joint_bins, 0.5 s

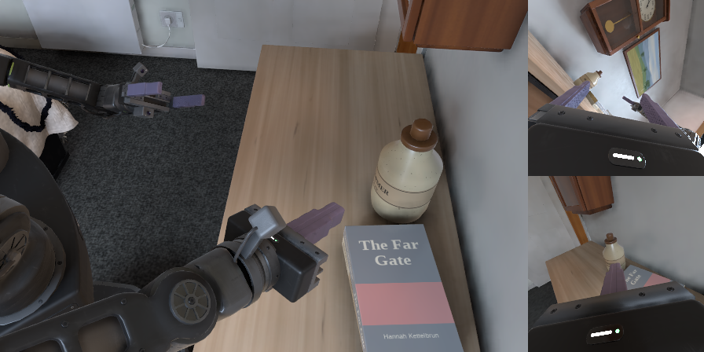R joints -31 -50 -72 143 44 7 57, 440 -395 462, 93 14 -33, 17 -98 5, 0. L joints 83 94 53 100 21 61 80, 481 112 329, 35 -84 43, -78 0 63, 110. Torso joints 540. Camera 150 -638 944, 40 54 -74, 80 -60 -1

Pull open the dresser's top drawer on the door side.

88 116 134 139 140 18 162 0 123 163 108 112 153 120 143 255 130
